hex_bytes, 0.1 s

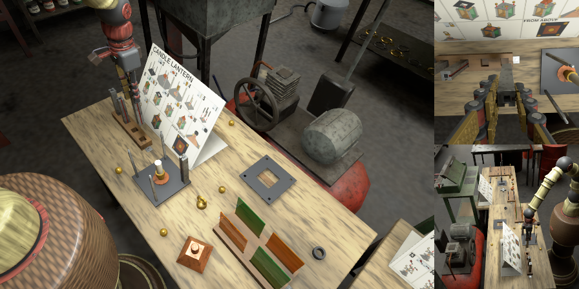R -235 601 655, -1 100 0, 67 1 -75, 21. Camera 863, 5 79 61, 100 -6 0

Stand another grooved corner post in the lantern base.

80D8D97318038147F2E8E
